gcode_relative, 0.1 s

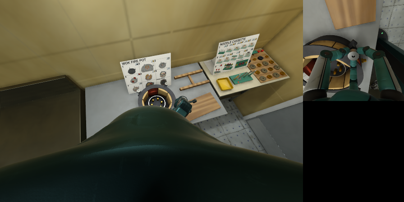R 364 -206 134, 0 0 -100, -94 34 0, 24, tips 0 -20 152, 17 10 153, -19 11 152. Base. Camera 90 -2 911, 41 -1 -91, -2 -100 0

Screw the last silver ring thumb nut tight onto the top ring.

G91 G1 X-0.8 Y0.5 Z-0.2 A-0.1 B-0.3 C12.1 S27.1
M100 (thumb) 0.0 -1.1 0.9
M100 (index) 1.8 1.0 0.3
M100 (middle) -1.4 0.3 0.6
